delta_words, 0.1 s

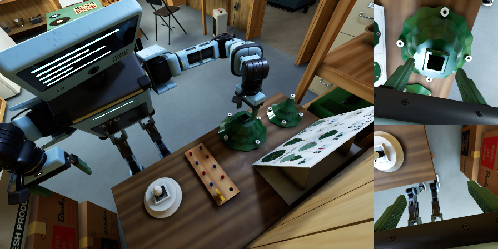R -414 451 176, 0 100 0, -86 0 -51, 110. L 180 574 493, 0 100 0, -48 0 88, 75. Base. Camera 727, -10 78 61, 99 13 0

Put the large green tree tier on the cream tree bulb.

R right 0 L down 5
